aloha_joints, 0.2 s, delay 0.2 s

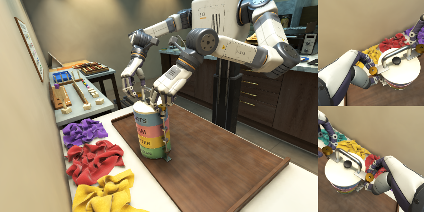R joints 76 20 -81 82 49 -63 72, 665 15 247, -1 26 -96, 100 0 -1, 28, tips 15 25 125, 24 67 125, 6 68 126, -10 40 58, -22 40 53. L joints 53 31 -37 80 52 -71 24, 687 183 249, -4 -26 -96, -99 15 0, 28, tips 18 -25 124, 24 -69 126, 6 -68 126, -10 -40 58, -22 -40 53. Torso joints 800. Base. Camera 1019 556 488, -58 -69 -43, -73 68 -10
[0.919, 0.537, -0.647, 1.401, 0.904, -1.242, 0.413, 0.30, 0.018, -0.025, 0.124, 0.024, -0.069, 0.126, 0.006, -0.068, 0.126, -0.010, -0.040, 0.058, -0.022, -0.040, 0.053, 1.323, 0.342, -1.407, 1.423, 0.847, -1.107, 1.250, 0.29, 0.015, 0.025, 0.125, 0.024, 0.067, 0.125, 0.006, 0.068, 0.126, -0.010, 0.040, 0.058, -0.022, 0.040, 0.053, 0.800, 0.000, 0.000, 0.000]

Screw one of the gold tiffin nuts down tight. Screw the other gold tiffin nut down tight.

[0.874, 0.413, -0.679, 1.550, 0.313, -1.553, 1.268, 0.29, 0.018, -0.025, 0.124, 0.024, -0.068, 0.126, 0.006, -0.068, 0.125, -0.010, -0.041, 0.058, -0.021, -0.041, 0.052, 1.327, 0.336, -1.344, 1.170, 1.457, -0.936, 0.196, 0.29, 0.015, 0.025, 0.124, 0.024, 0.068, 0.125, 0.006, 0.069, 0.126, -0.010, 0.041, 0.064, -0.022, 0.040, 0.056, 0.800, 0.000, 0.000, 0.000]
